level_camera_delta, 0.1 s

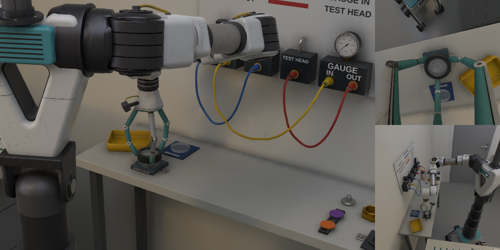R -107 798 1624, 0 100 0, -24 0 97, 64, tips 0 -38 198, 34 19 199, -34 20 199. Base. Camera 841, 0 40 92, 100 0 0

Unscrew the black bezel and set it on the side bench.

R501499501500429499485t500524494i469483491m531482491 B500500500
